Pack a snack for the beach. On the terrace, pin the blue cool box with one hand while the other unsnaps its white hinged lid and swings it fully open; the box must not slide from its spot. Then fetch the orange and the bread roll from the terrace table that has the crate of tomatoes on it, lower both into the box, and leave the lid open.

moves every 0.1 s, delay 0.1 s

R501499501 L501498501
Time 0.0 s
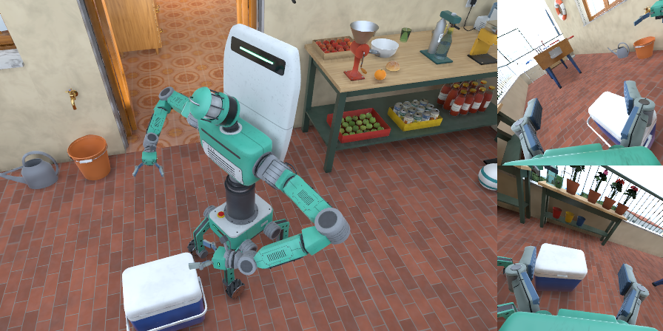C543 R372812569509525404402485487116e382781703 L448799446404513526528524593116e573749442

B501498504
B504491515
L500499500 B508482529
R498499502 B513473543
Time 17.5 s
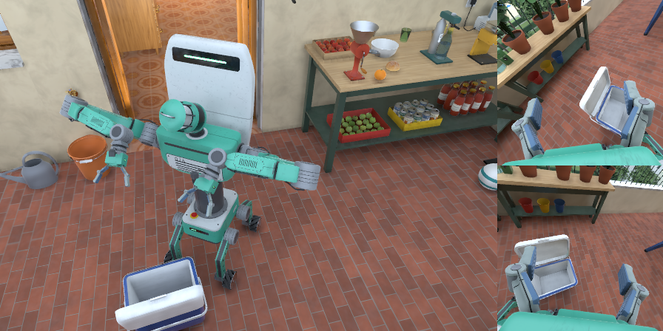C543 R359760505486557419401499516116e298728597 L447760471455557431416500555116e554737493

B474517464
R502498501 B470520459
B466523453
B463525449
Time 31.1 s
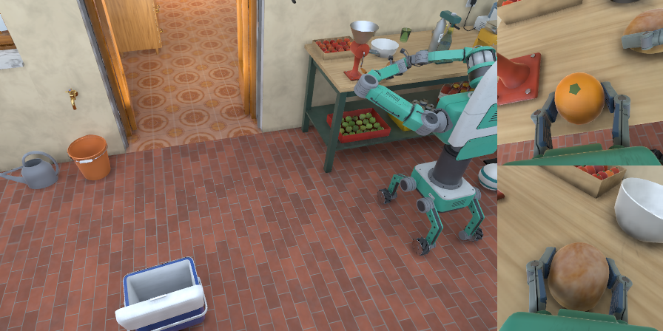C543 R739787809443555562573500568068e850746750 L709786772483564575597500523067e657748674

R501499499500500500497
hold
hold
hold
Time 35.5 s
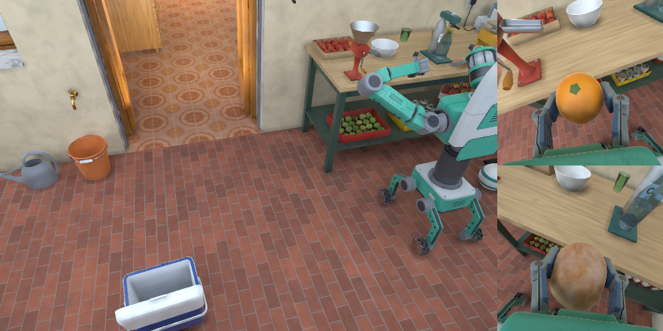C543 R819760760463557573589500546066e924727720 L728760736496558582600500505063e654736656

B496508500
B492517500
B489525500
B486533500
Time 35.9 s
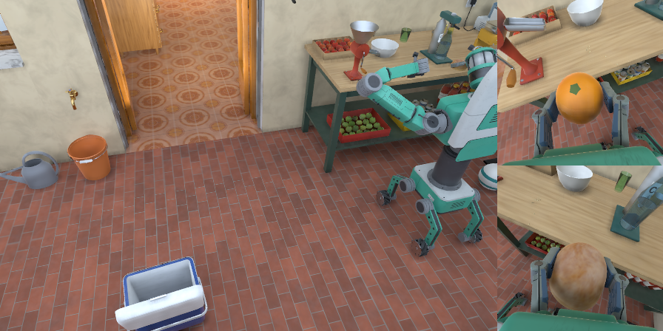C543 R817760757462557573589500546066e921727718 L726759733496558582600500505063e651736654

B483539500
R497498498500501500500 B479545500
B477550500
B475555500
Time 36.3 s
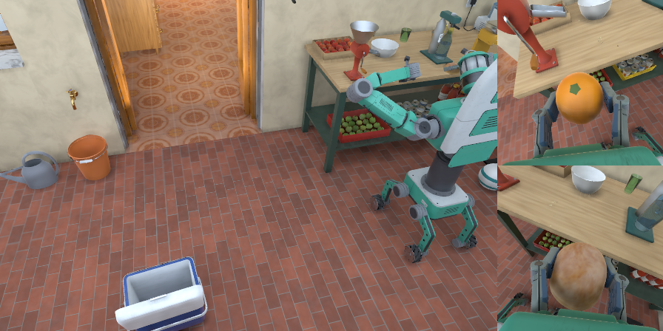C543 R800760745463557573589500545066e906727707 L709760721496558582600500505063e637736642

B473559500
B472562500
B471563500
B471565500
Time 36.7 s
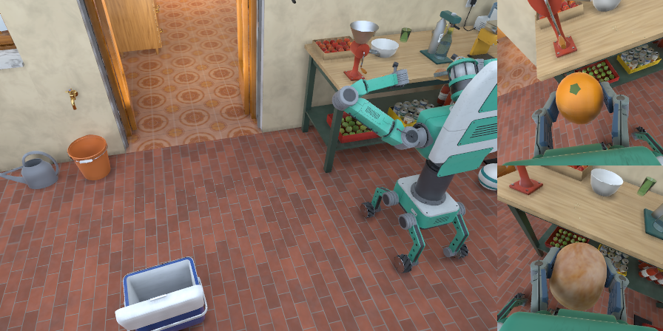C543 R775760724463557573589500545066e879727685 L684760700496558582600500505063e610736620

B471564501
B471564501
B472561500
B474558500
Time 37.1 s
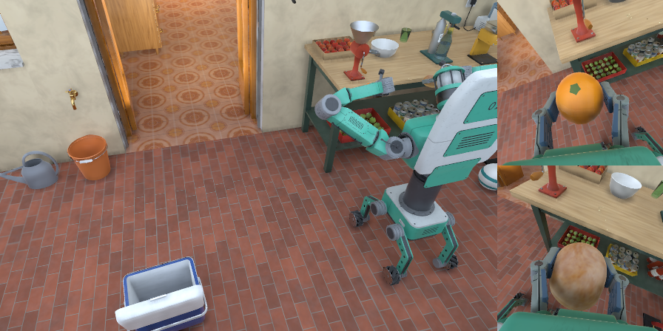C543 R755760707463557573589500545066e862727670 L664760683496558582600500505063e593736605

B475554500
B477550500
L502498499 B480544500
B483538500
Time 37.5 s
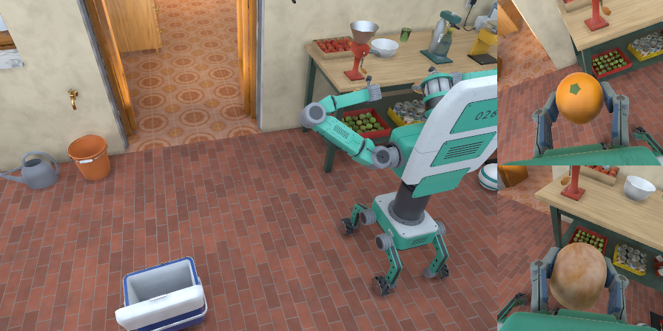C543 R735760691463557573589500545066e842727654 L644760667496557582600500505063e573736589

B486530500
B490523500
B493515500
B497508500
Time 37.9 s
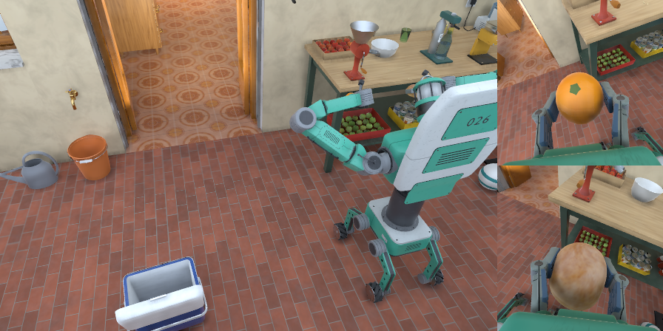C543 R725760683463557573589500545066e831728644 L634760659496557582600500505063e561735580

hold
hold
hold
hold
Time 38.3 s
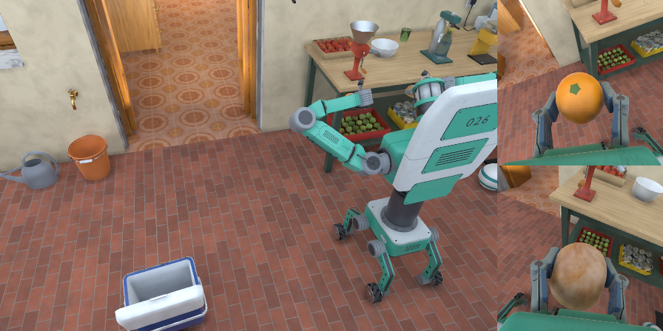C543 R724760683463557573589500545066e829728643 L634760658496558582600500505063e560735579

hold
hold
hold
hold
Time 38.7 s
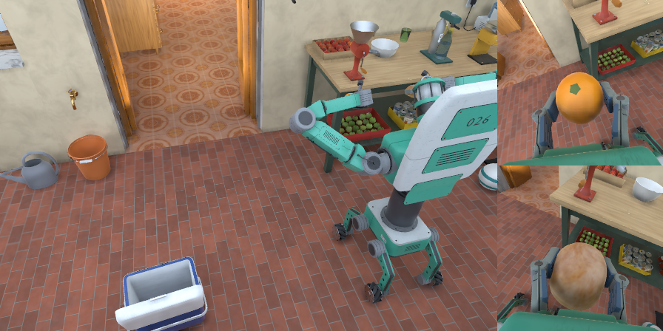C543 R724760682463557573589500545066e829727643 L633760658496558582600500505063e559736578

B500501500
B502503502
B505508505
B508514508
B511519512
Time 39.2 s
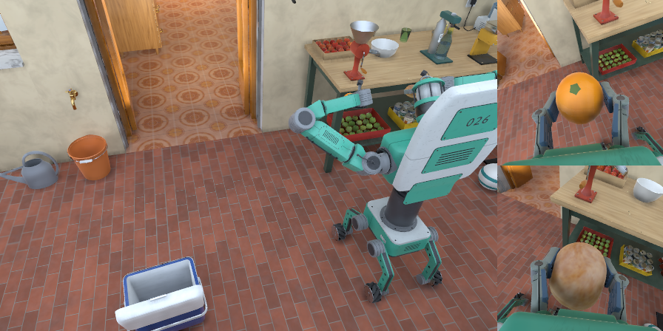C543 R721760684462557573589501546066e824727646 L631759658495558582600500506063e555736577

B514524515
B517529518
B520534521
B523538523
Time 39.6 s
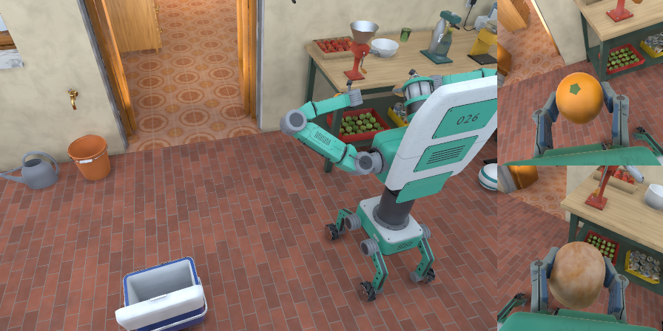C543 R703760687459557571586500550066e805727655 L613760658491558581599500511063e541736572

B525543526
B526546528
L499498498 B528550531
B530554533
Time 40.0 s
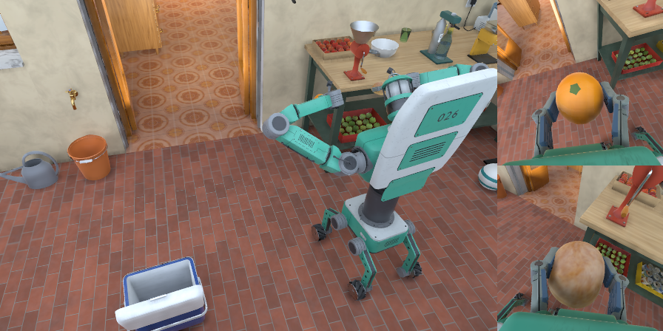C543 R676760691454557568583500556066e784727665 L589760656486558580598500518063e525736566

B532557534
B533559536
B534561537
B535563538
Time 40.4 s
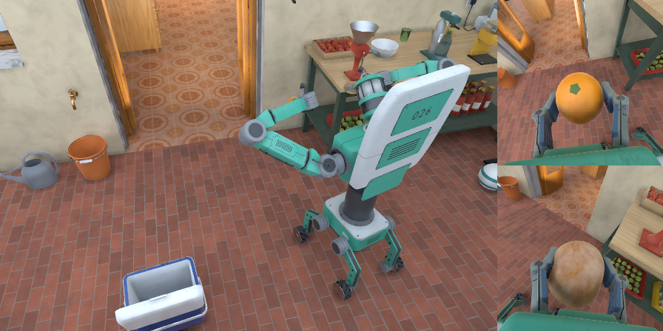C543 R631760694446557562576500565066e736727682 L548760648476558578596500529063e492736550

B536564539
B536564540
B536565540
B536565539
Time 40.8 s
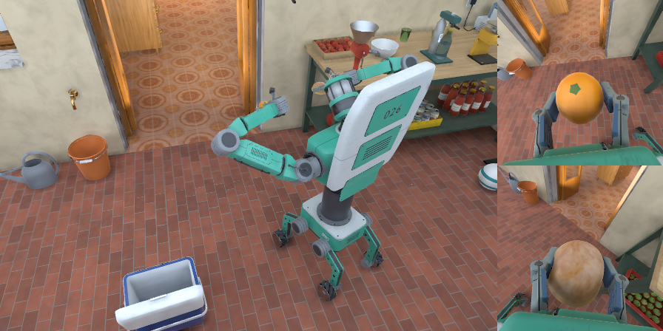C543 R585760691439557555567500574066e691727692 L509760636467558575592500540063e464736532

B536564539
B535563538
B534561537
B533560537
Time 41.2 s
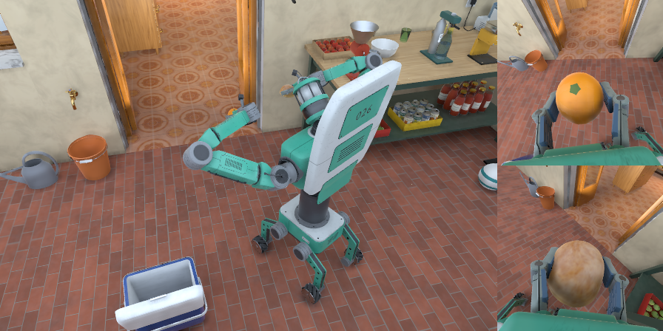C543 R546760684434557549560500580066e657727695 L475760622460558571587500549063e445736517

B532558536
B531555533
B529551531
B527547529
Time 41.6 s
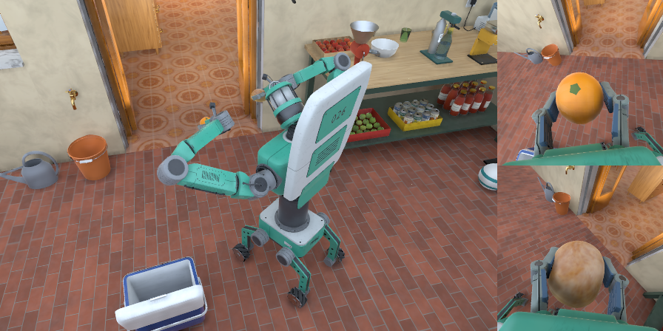C543 R506760673429557542551500586066e616727696 L443760603453558567581500558063e424736496

B525544527
B523540524
B520535522
B518530519
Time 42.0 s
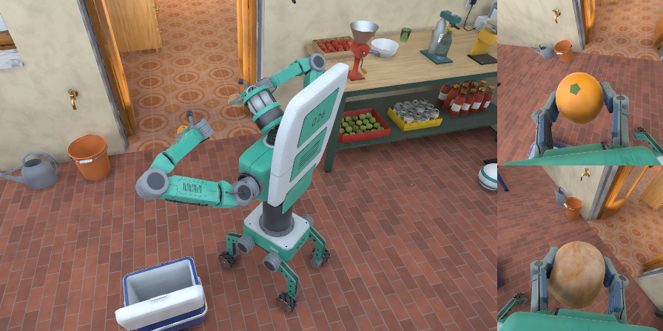C543 R474760659426557535543500590066e578727692 L417760585447558562576500565063e407736475

B515526516
B512521513
B509515510
B506510506
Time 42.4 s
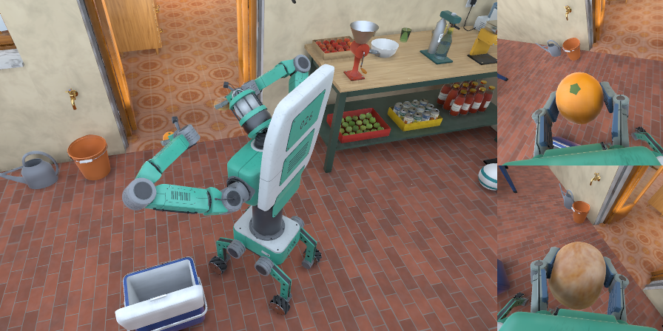C543 R459760653425557532539500592066e565727690 L405760575444558560573500568063e401736467

B503505503
hold
hold
hold
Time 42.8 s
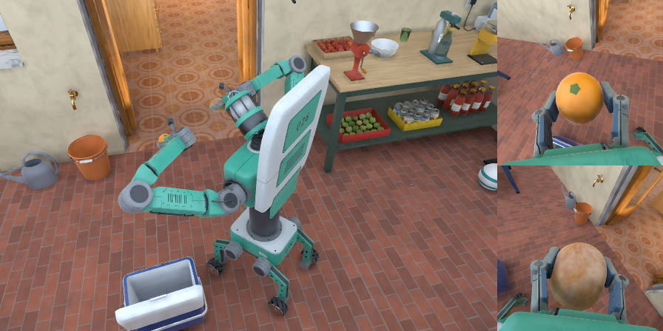C543 R455760651424557531538500593066e561727690 L402760573444558559572500569063e399735464

hold
hold
R502509503499502498500 L497512499501501496500
R504520507497505495500 L494527499501502491500
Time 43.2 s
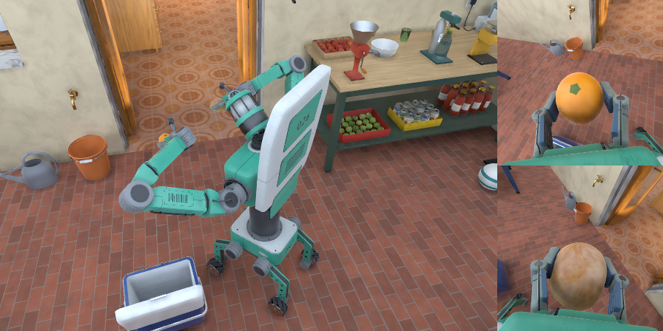C543 R455760651424557531538500593066e560727690 L402760573443558559572500569063e399736464

R506532510495508493500 L489540497501502487500
R508538512494509492500 L488546494502501486500
R510542513494510491500 L488550490502500486500
R511543514494511491500 L488550487501499486500
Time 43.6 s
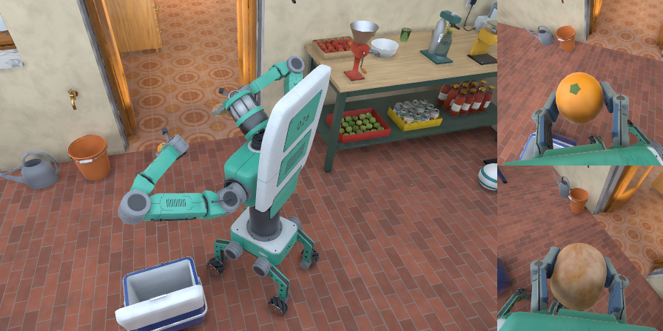C543 R458775656435568534549502587066e557730692 L398779571457566562572484568063e396750456

R512543513494512492500 L488550484500497487500
R513543513494512493500 L488549482500495489500
R514543513494511494500e492518509 L488547479499493491500
R515543513494511494500e494521511 L489546476498492492500
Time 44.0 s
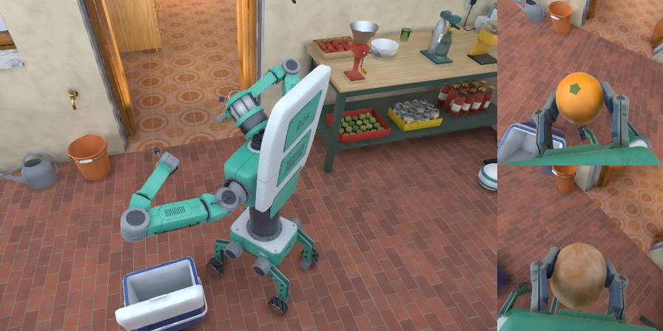C543 R462792661448577538562503579066e554734694 L393799566466572561565472570063e397760449

R516543513494511494500 L490546474497491493500
R516542513494512495500 L490545472497490494500
R516542513494512496500 L490543469497489496500
R517542513495512496500 L490542468496488496500
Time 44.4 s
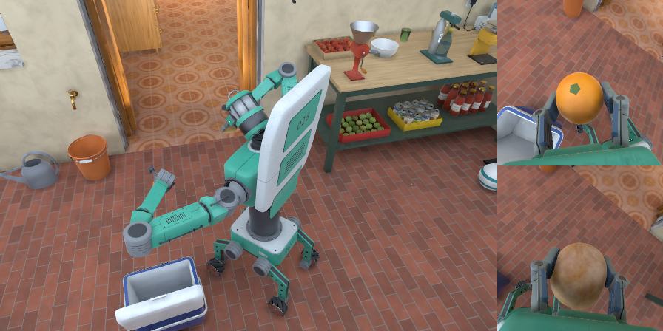C543 R468811667461584538574504567066e552743698 L388819555466577554552467579063e400769441

R518542513495511496500 L491541467495487497500
R517541512495511496500 L491541465494486498500
R518541512495512497500 L492540463494485499500
R518541511496512497500 L492538462494484499500
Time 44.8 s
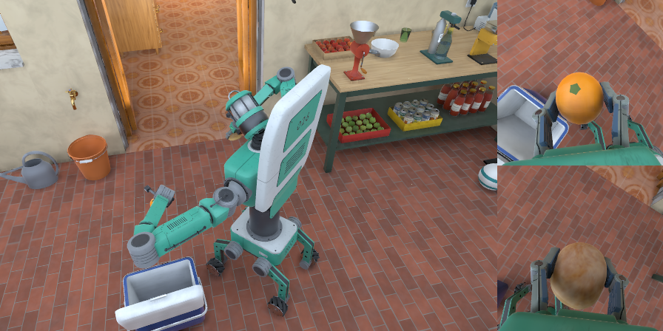C543 R475830673473589537585504553066e552752701 L384838540461582542535471589063e405776435

R519542512496512497500 L493537461493484500500
R519541512496511498500 L493537461493484501500
R519541511496511498500 L494536460493483501500
R519541511496511498500e505525504 L494535459492482501500
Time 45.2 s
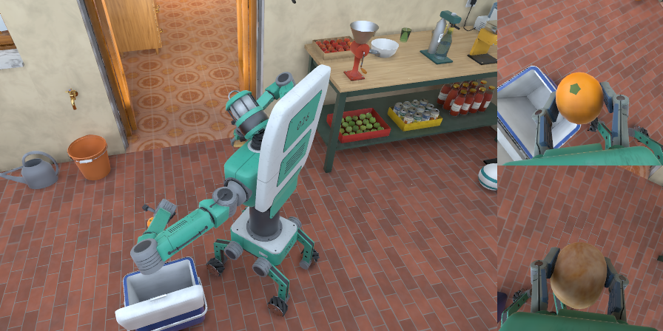C543 R483851679484592535594503535066e553763704 L380858521453585522509480598063e409781431

R519541511496512499500e506525503 L494535458492482501500e500509501
R520541511496512499500 L495534458492483501500
R520541511497511499500 L495533457492483501500
R519541510497511499500 L495532458493483502500
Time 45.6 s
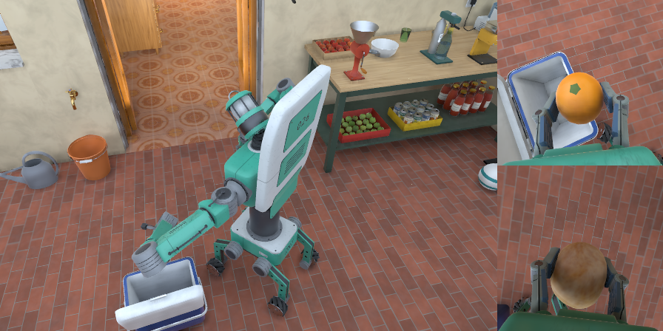C543 R490867683492594532598502520066e555771705 L378872505449586501486490599063e409784431

R519541509497511499500 L496533458493483501500
R518541509497510500500 L497534458494483500500
R517540509497509500500 L497534460496484499500
R516537507498509500500 L498533464499485497500
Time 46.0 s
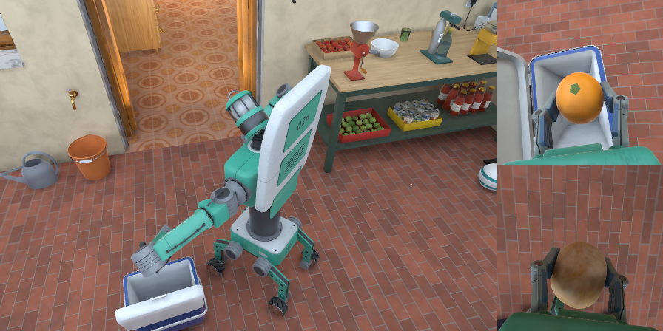C543 R499888688499596528600501502066e555781705 L376889485451585478459500591063e407787434

R511530504499507500500 L499527475502489496500
R506520502499504500500 L500517487504494495500
R502509501 L501507495
R501502500
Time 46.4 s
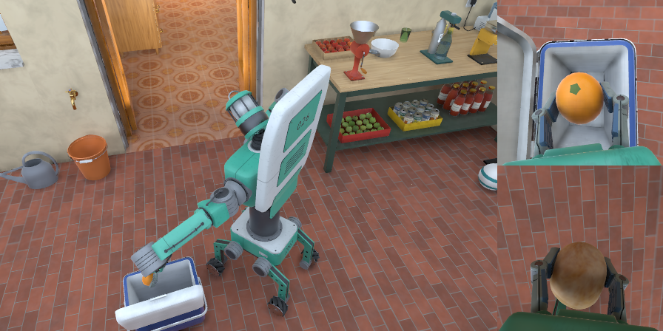C543 R503900690502596526600500493066e553786705 L375900475459588474447501585063e406789434

L501498500501500500500
hold
hold
hold
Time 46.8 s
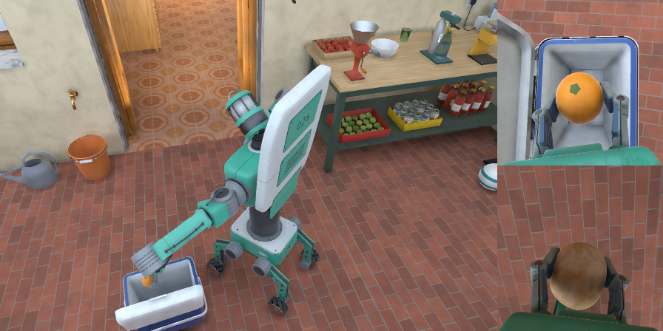C543 R503901690502597526600500493066e552787705 L375901475460588475447500585063e407789434

hold
R500499501
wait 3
L500508500
L500520501
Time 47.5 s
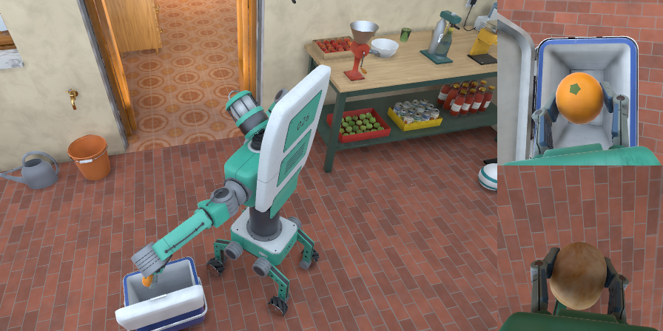C543 R503901690502597526600500493066e552787705 L375901475460588475447500585063e407789434

L501533501e487519522
L501540500e487525526
L502545500e488529529
L501545500e491531529
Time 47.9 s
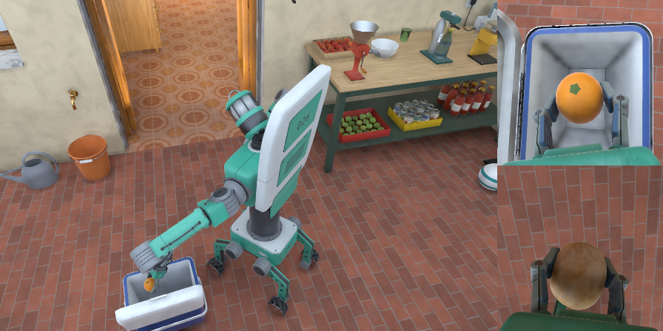C543 R503901690502597526600500493066e552786705 L375914475460588475447500585063e401796442

L501546500
L501545500
L501545501
L501545501
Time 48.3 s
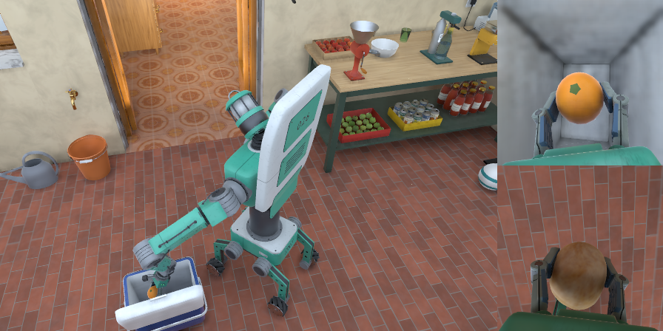C543 R503901690502597526600500493066e552786705 L375936475460588475447500585063e399810455

L501546500
L501545500
L501544500
L501542500
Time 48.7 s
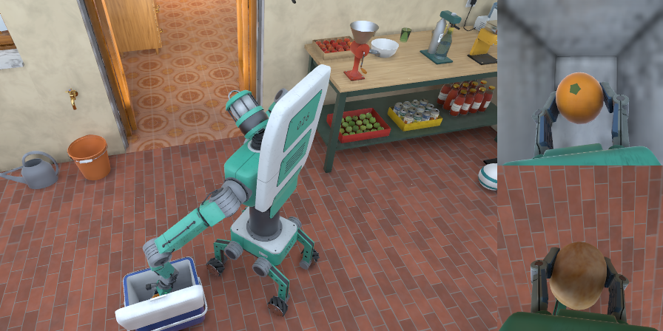C543 R503901690502597526600500493066e552786705 L375959475460588475447500585063e404831470

L501535500
L500526500
L500520500
L500517500
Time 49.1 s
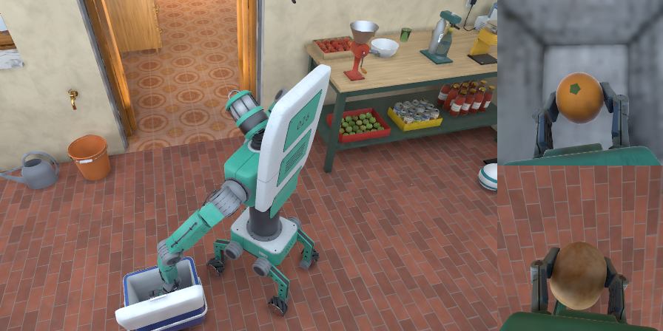C543 R503901690502597526600500493066e552786705 L376973475460588475447500585063e412842478

L500512500
L500507500
hold
L503504501
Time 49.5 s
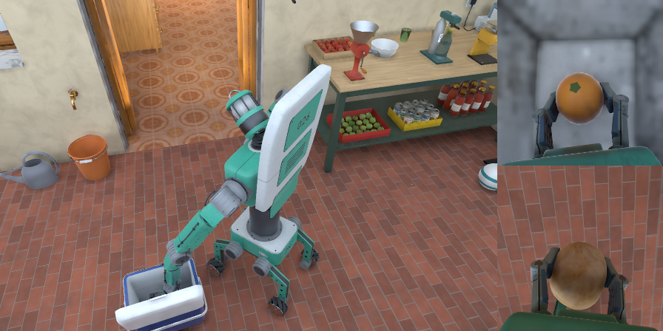C543 R503901690501597526600500493066e552786705 L375978475460588475447500585063e419849483

hold
hold
L503505501500500499527
hold
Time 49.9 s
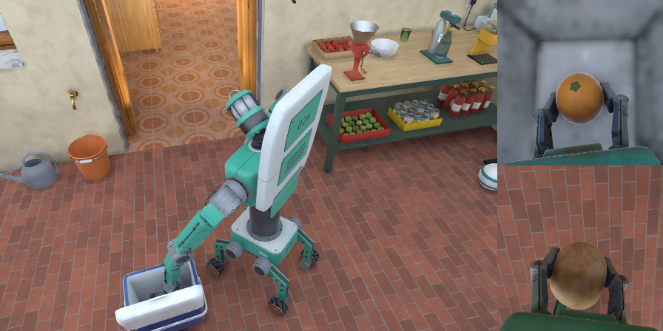C543 R503901690502597526600500493066e552786705 L375978475459588475447500585063e419850483

hold
hold
hold
hold
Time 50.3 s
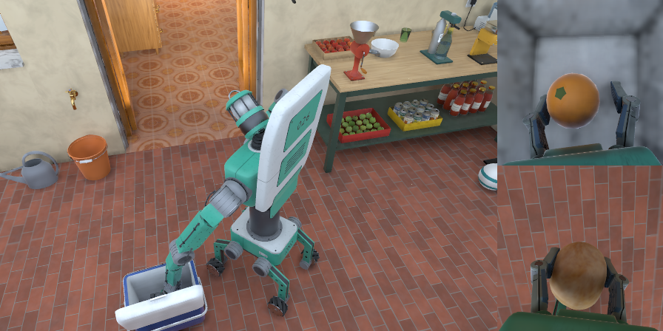C543 R503901690502597526600500493066e552786704 L376980475460588475447500585090e421851485

L500492499
L500482499
L500472500
L500466500e472467469
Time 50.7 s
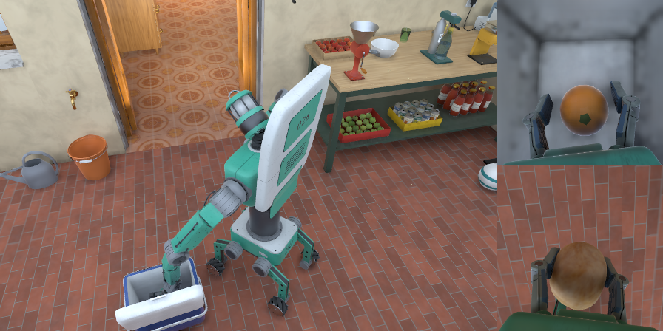C543 R503901690502597526600500493066e552786705 L376974475460588475447500585090e413843479

L500459500
L499451500
L499446500
L500444500
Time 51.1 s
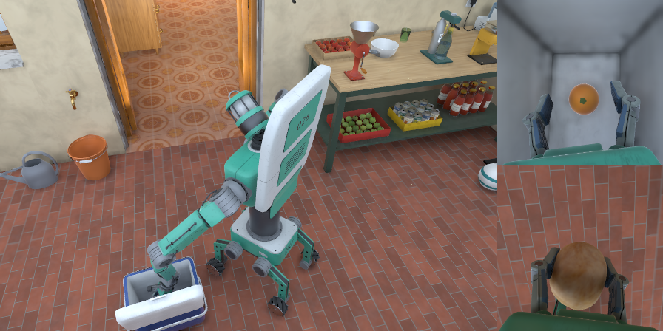C543 R503901690502597526600500493066e552787705 L375957475460588475447500585090e405830467

L500444500
L500444499
L500444499
L500443500
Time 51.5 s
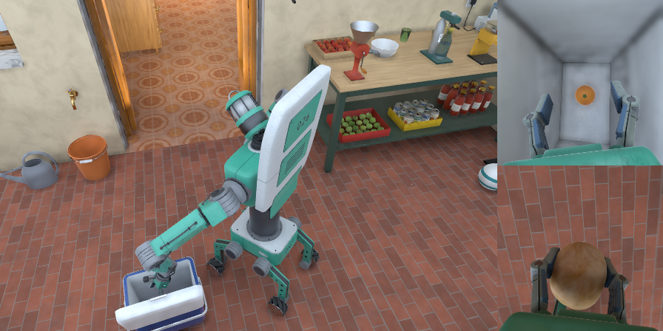C543 R503901690502597526600500493066e552787705 L376933475460588475447500585090e400811453

L500443501
L500444501
L500444502
L500444503501500499500
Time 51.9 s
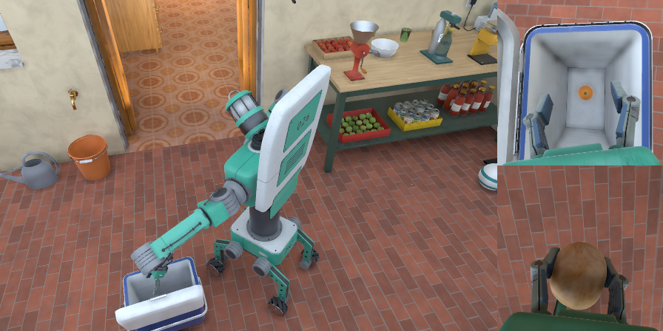C543 R503901690502597526600500493066e552787705 L376909476460588475447500585090e403796440

L500444503
L500444503
L500444504
L500444504500500499500
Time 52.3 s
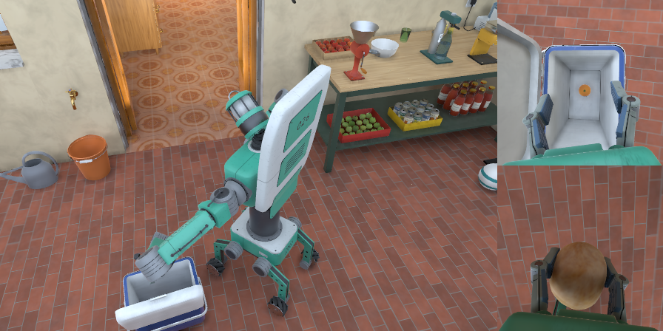C543 R503901690502597526600500493066e552787705 L376886477461589476447499585090e413785427

L501443503
L501443503
L500444503
L500445504500500499500
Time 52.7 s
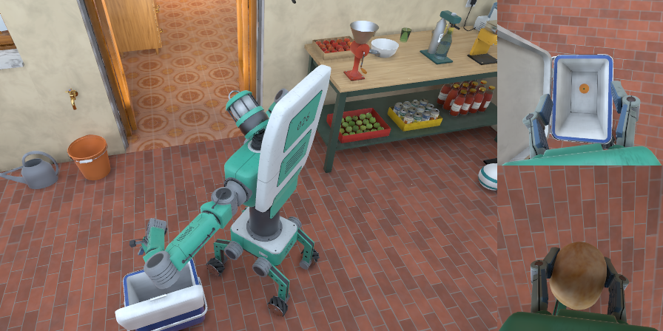C543 R503901690502597526600500493066e552787705 L376862479462589477447500585090e423782419

L500450504
L500459502
L500473502
L501487500
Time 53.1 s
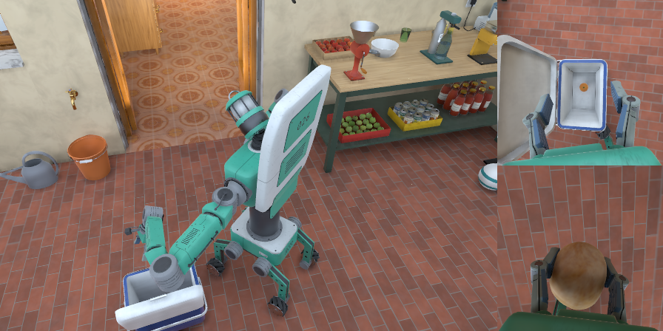C543 R503901690502597526600500493066e552787705 L376842481462590477447500585090e428781415

L500496500
hold
hold
hold
